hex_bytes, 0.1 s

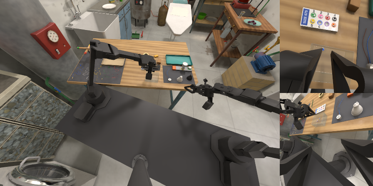R 324 511 350, -53 65 55, 85 43 31, 66. L 96 613 607, 9 91 41, 98 -1 -20, 20. Camera 691, 0 85 52, 100 0 0

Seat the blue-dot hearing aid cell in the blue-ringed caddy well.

8008008008008008000007AD7F88888247E97F4B2F
